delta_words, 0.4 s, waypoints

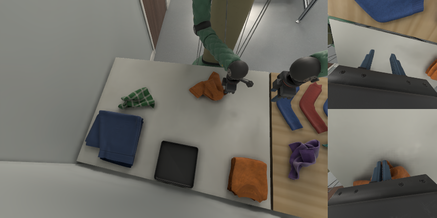R 263 858 428, 0 100 0, -22 0 -98, 4. L 442 740 332, 0 100 0, -21 0 -98, 45. Base. Camera 881, -12 93 36, 99 13 0

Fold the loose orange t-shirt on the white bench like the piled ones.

R left 2 down 1 away 1 close 4 L right 0 tipaway 0 B500500500
